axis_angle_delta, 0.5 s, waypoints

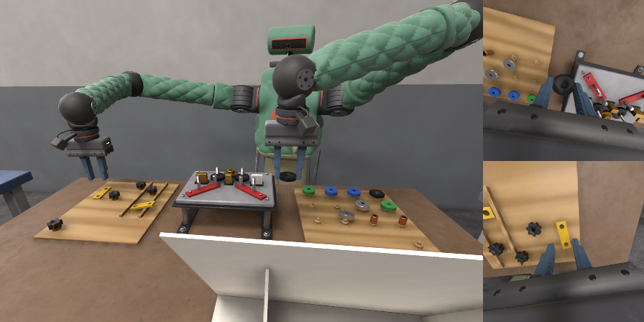R 780 -546 65, 0 0 -100, 24 -97 0, 32. L 804 34 144, 0 0 -100, 14 -99 0, 38. Camera 1300 44 376, -90 -22 -38, -23 97 -1

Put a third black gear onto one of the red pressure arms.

right position: 0.0 -0.1 0.0
left position: -1.4 -18.2 0.7; rotation: -0.96 -0.12 -0.23 0.2; gripper: 2.8
